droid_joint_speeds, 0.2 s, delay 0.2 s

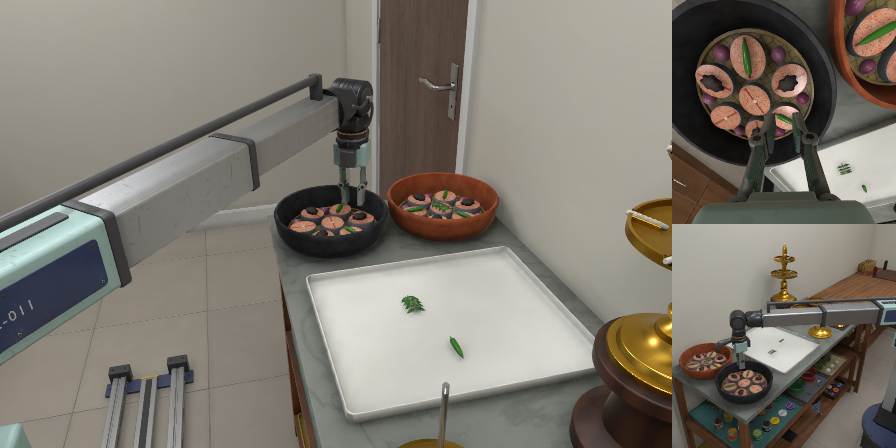R joints 42 91 242 242 0 -90 -15, 749 -637 104, 0 0 -100, -45 -89 0, 22. Torso joints 613. Base. Camera -326 -384 647, 86 -17 -48, -21 -98 -3

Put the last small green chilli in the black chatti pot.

[0.23, -0.01, -0.064, -0.064, 0.01, 0.01, -0.52, 0.78, 0.000, 0.000, 0.000, 0.00]
